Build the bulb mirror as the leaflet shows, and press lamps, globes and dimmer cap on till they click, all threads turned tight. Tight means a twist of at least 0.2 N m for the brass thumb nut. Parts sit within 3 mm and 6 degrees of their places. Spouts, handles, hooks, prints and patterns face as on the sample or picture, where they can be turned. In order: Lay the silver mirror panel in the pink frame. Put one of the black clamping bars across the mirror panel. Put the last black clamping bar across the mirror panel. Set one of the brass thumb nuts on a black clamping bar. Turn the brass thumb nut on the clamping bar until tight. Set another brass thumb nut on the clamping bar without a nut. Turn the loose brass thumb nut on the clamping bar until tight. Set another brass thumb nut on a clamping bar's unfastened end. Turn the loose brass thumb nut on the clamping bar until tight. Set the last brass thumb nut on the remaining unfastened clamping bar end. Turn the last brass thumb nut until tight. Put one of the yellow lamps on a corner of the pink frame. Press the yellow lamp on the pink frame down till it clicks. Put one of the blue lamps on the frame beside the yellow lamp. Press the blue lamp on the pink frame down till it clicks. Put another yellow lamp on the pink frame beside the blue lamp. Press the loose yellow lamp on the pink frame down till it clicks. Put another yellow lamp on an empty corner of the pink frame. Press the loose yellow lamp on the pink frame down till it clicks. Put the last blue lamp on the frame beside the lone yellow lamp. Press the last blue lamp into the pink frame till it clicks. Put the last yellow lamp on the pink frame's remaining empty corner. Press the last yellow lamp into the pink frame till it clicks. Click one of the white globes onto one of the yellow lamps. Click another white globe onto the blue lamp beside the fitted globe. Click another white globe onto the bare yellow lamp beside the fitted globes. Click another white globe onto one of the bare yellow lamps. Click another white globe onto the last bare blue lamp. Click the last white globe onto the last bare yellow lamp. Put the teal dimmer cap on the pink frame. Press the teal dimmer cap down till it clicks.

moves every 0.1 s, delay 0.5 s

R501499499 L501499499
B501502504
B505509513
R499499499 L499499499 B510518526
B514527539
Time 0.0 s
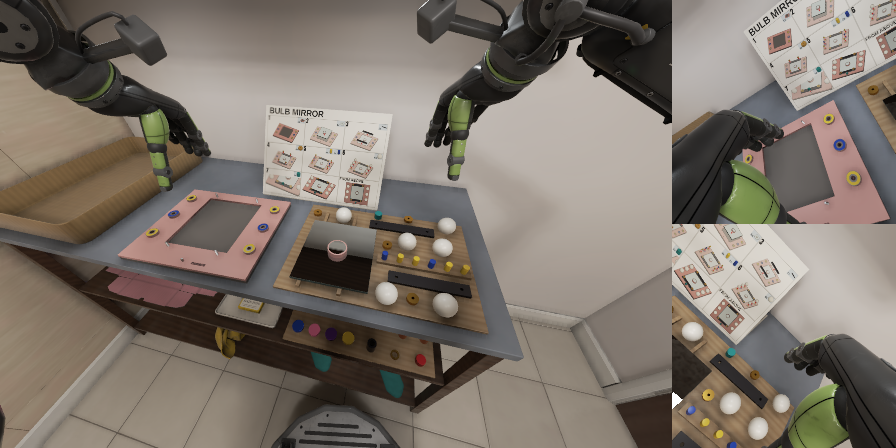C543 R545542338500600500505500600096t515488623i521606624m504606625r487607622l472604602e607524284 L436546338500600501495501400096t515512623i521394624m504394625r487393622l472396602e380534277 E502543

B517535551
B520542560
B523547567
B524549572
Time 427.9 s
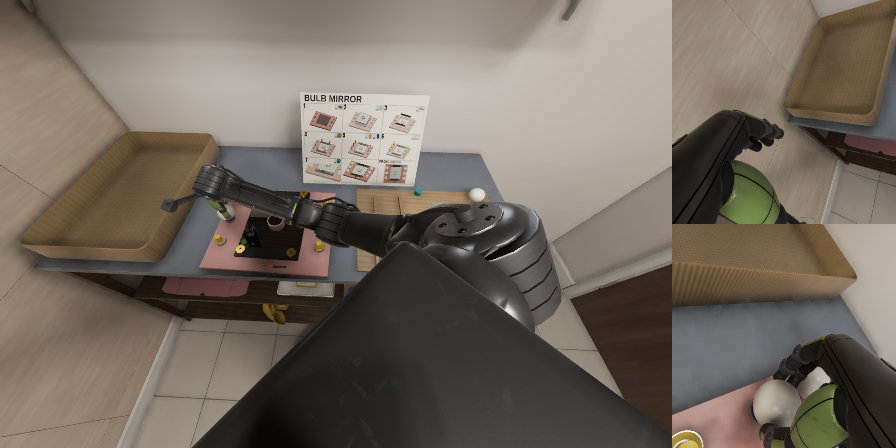C555 R415638360500600500443500582041t516519624i524574625m507575625r490542556l478541551e503602321 L378542261500600500569500428096t515512623i521394624m504394625r487393622l472396602e383531178 E456555

hold
R502500500500500499500t503527493i498486497m499486496r500501500
R501502500t505540485i497479494m499479493l500500501
R501504499t505544482i497477493m499477492
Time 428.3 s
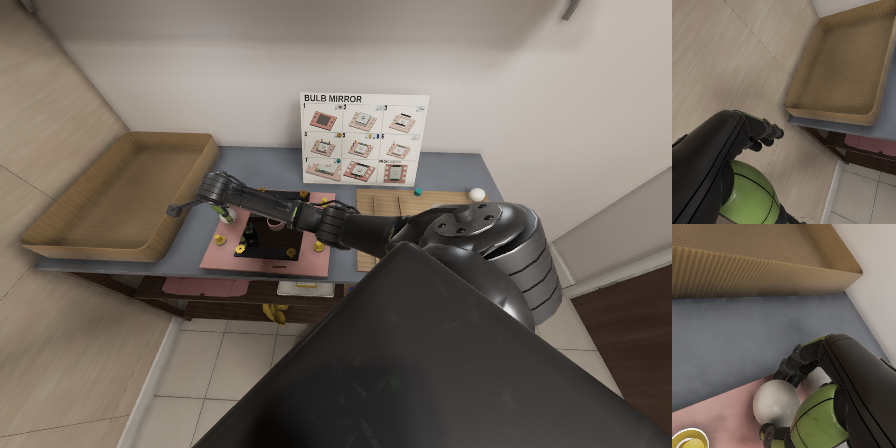C555 R415642360499600500443500582041t515519624i524574625m507575625r490542556l478541551e503603320 L378542261500600500569500428096t515512623i521394624m504394625r487393622l472396602e383531178 E456555

R502506499t505545481i498476493m499477491
R502508499i498476493l501500500
R502510500
R502513500
R503515500
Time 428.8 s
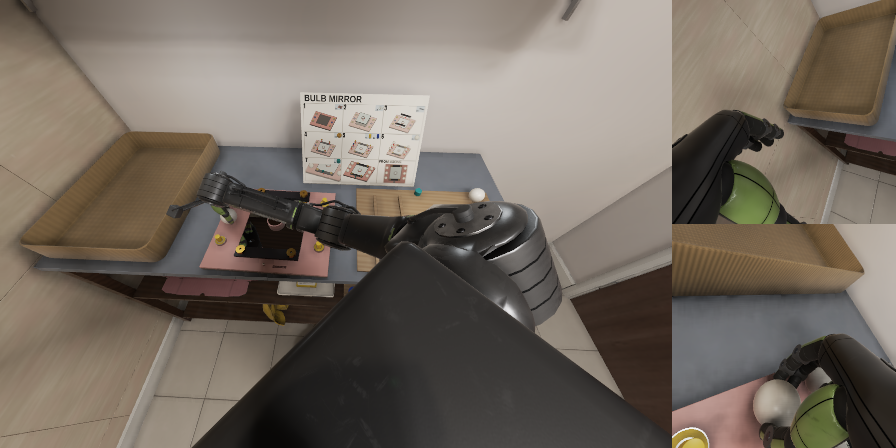C555 R415642360500600500443500582040t516519624i523574625m506574625r490543556l478541551e503603320 L378542261500600500569501428096t515512623i521394624m504394625r487393622l472396602e383531178 E456555

R503516499
R503518499
R503521499499500499500
R503522499
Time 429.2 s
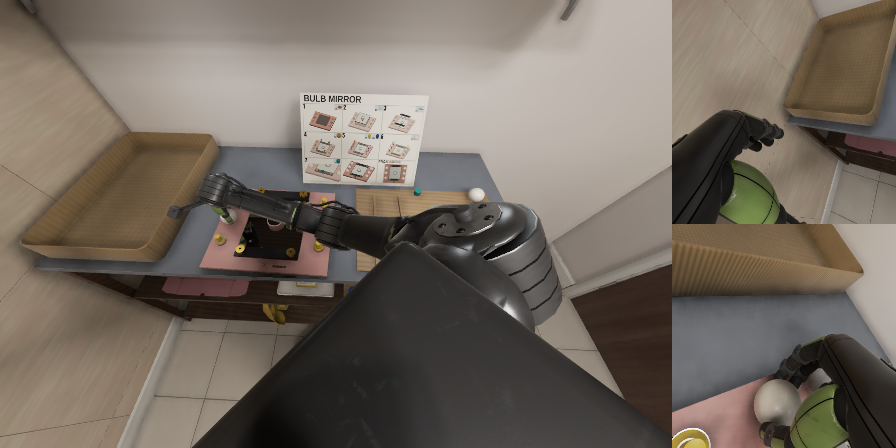C555 R414643360499600500443499582039t516520624i524573625m505574625r490543556l478541551e502603321 L378542261500600500569501428096t515512623i521394624m504394625r487393622l472396602e383531179 E456555

R504524499
R500500502500500500500
hold
hold
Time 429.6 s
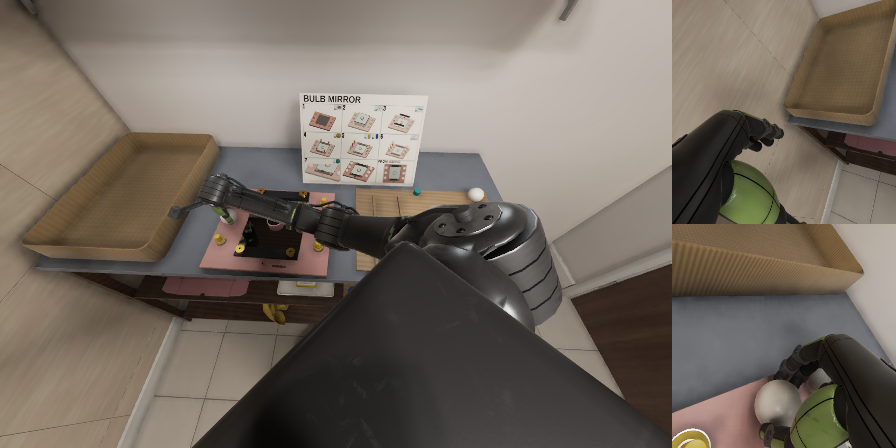C555 R414643361499600501443499582039t516519624i523573625m505573624r490543556l478541551e501603321 L378542261499600501569501428096t515512623i521394624m504394625r487393622l472396602e382531179 E456555

R501501500t504548481i498481495m501481494
hold
hold
R500501500t501528493i498489497m500489497
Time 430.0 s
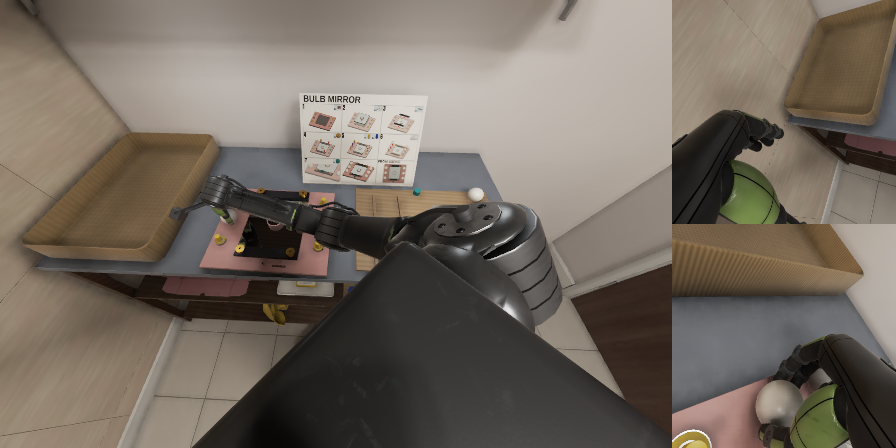C555 R413643361498600501443498582039t517519624i524572625m504573624r490543556l478541551e502603321 L378542261499600501569501428096t515512623i521394624m504394625r487393622l472396602e382531179 E456555

R500500500t500503500i500499500m500498500
Rt500498500i500502500m500502500
Rt500497500i500504500m500504500
R501499500t500492499i500510500m500510500r500499502l500499501
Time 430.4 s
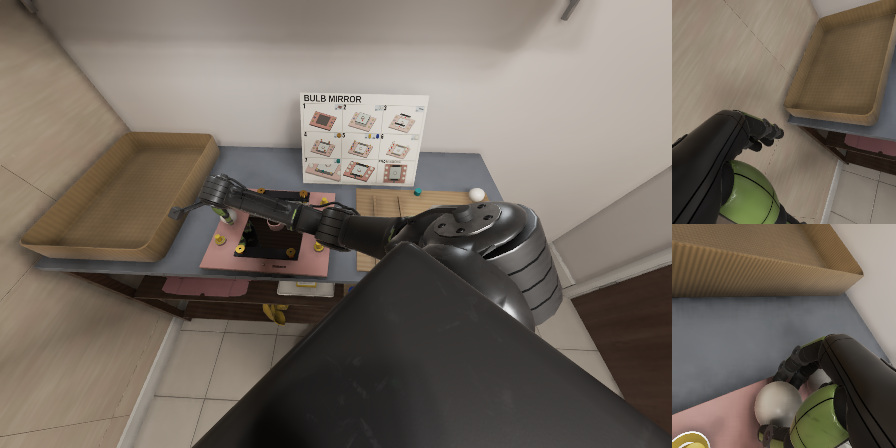C555 R414643361498600501443498582039t517517624i524570625m505572624r490543556l478541551e502604320 L378542261500600500569501428096t515512623i521394624m504394625r487393622l472396602e383531178 E456555

Rt499493499i500510500m500511501
Rt499496500i500507500m501506501r500498506l500498505
Rt499501500r500500504
Rt499503500r500499503
R501498499t499503500r500500502l501500502
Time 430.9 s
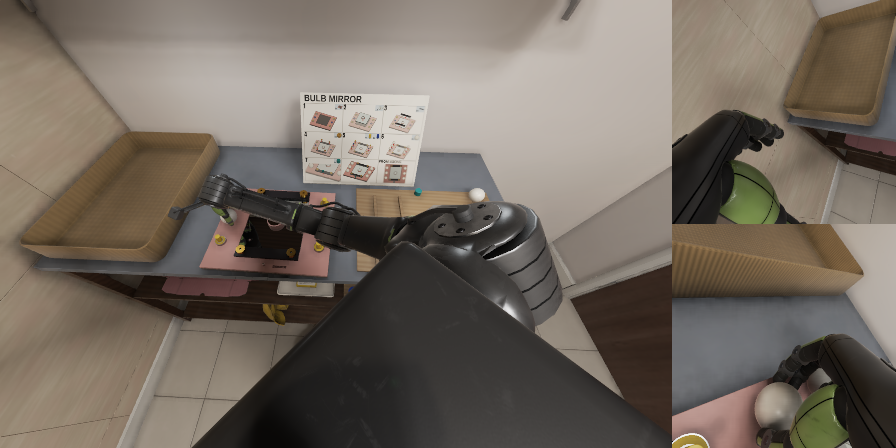C555 R414644360498600501443498582045t517514624i524572625m505573624r490543556l478541551e503604320 L378542261500600500569500428096t515512623i521394624m504394625r487393622l472396602e383531178 E456555

Rr500500502l501500502
Rr500500502
Rr500500502l500500502
hold
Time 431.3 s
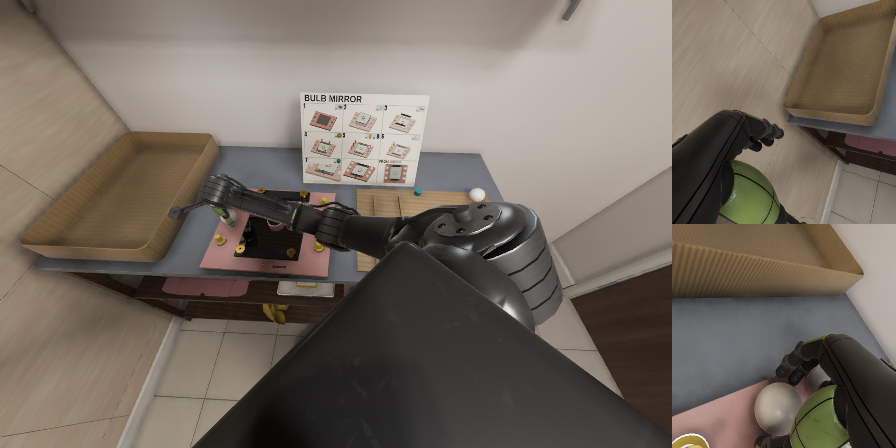C555 R414643360498600501443498582059t516508624i524582625m506583625r490541561l478539555e503604320 L378542261500600500569500428096t515512623i521394624m504394625r487393622l472396602e383531178 E456555

R501495500
R502489500r500499501
R507482500
R515477501
R528479502t500499500i500502500m500502500
R542486502
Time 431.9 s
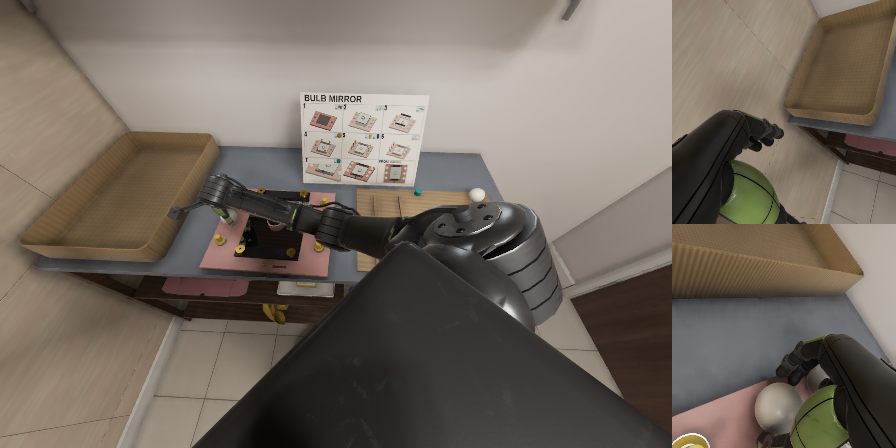C555 R414643360498600501443498582056t515511624i524582625m506582625r490541565l478539559e503604320 L378542261500600500569500428096t515512623i521394624m504394625r487393622l472396602e383531178 E456555

R552492502499500500500
R556495502
R556497502e550506507
R556497502
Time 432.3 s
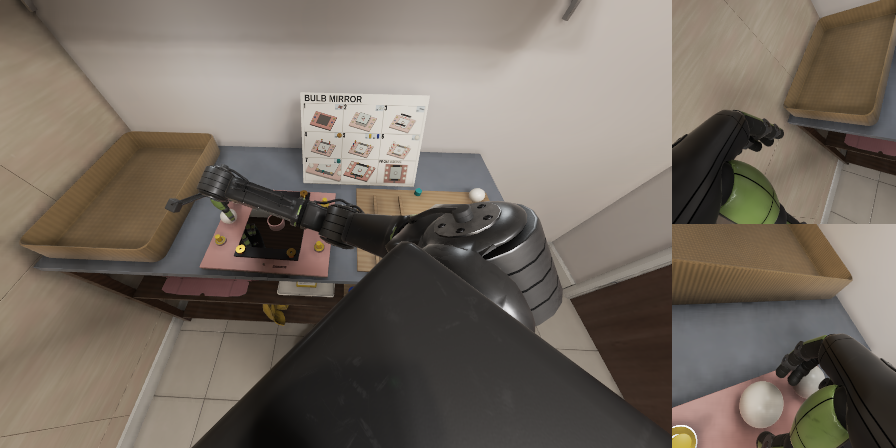C555 R418635360498600501443498582056t515511624i524582625m506582625r490540566l478539559e505603321 L378542261500600500569500428096t515512623i521394624m504394625r487393622l472396602e383531178 E456555

R556497502
R556496502
R556496502499499499500
R556497502
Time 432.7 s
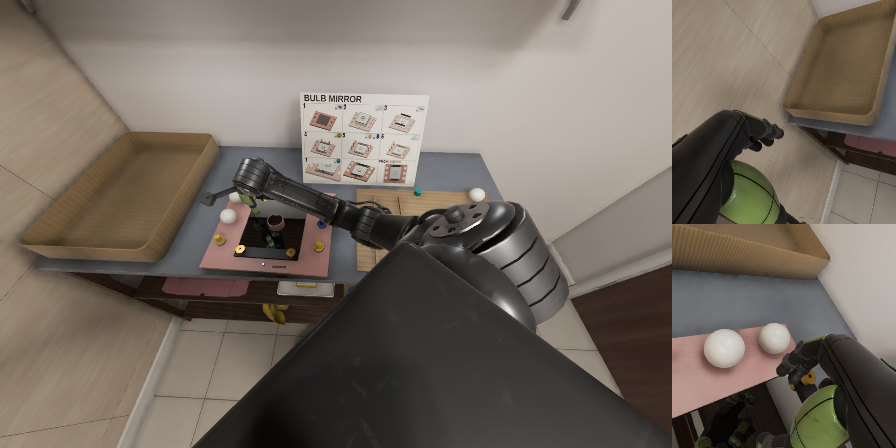C555 R440632361498600501443498582059t515510624i524584625m506584625r490540566l478539559e523609324 L378542261500600500569500428096t515512623i521394624m504394625r487393622l472396602e383531178 E456555

R556497502
R557497502
R556497502
R557496502
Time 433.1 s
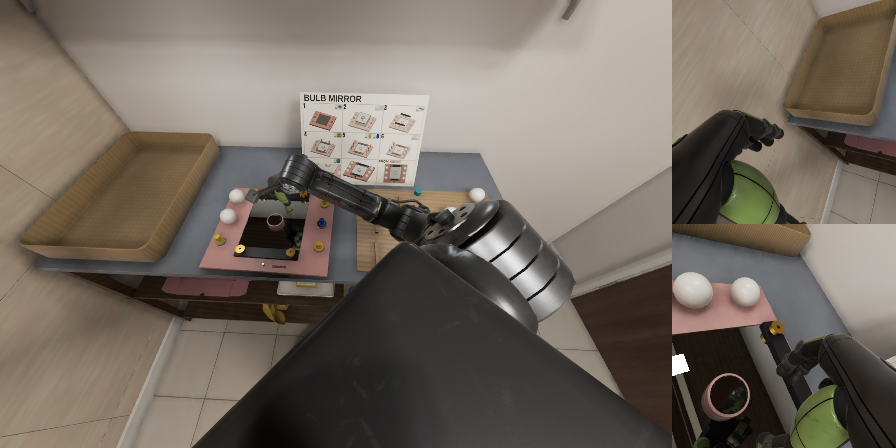C555 R464630361498600501443498582059t515510624i524584625m506584625r490540566l478539559e547609325 L378542261500600500569500428096t515512623i521394624m504394625r487393622l472396602e383531178 E456555

R555497501
R554500500
R554502500e534486462
R556503501e527494456
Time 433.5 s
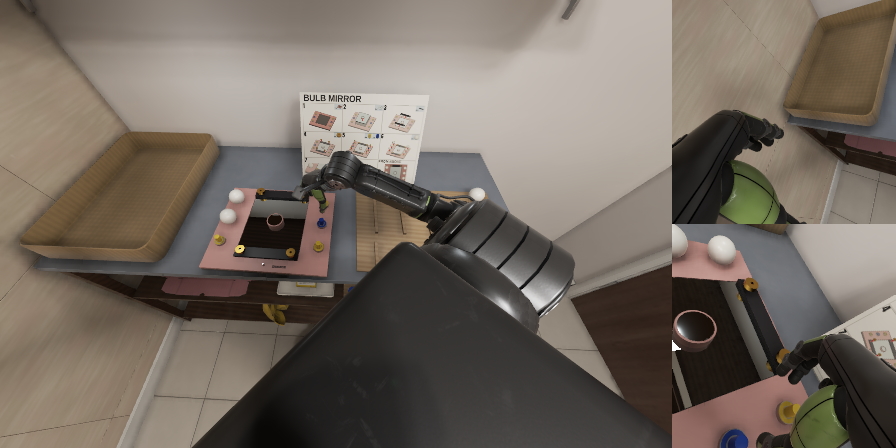C555 R489629362499600500442499581059t515510624i524584625m506584625r490540566l478539559e572601322 L378542261500600500569500428096t515512623i521394624m504394625r487393622l472396602e383531178 E456555

R558503501500501499500
R558503501
R557502501e509503458
R555503501500500499500e501512461
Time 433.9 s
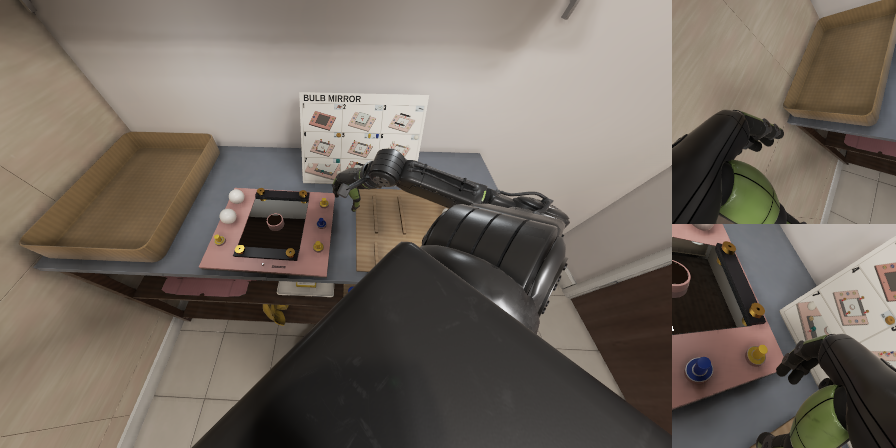C555 R512629362498600500441499581059t515510624i524584625m506584625r490540566l478539559e594588312 L378542261500600500569500428096t515512623i521394624m504394625r487393622l472396602e382531178 E456555

R555504500e497514466
R555504500e494515472
R555503500e495510479
R554503501500499499500e493510486
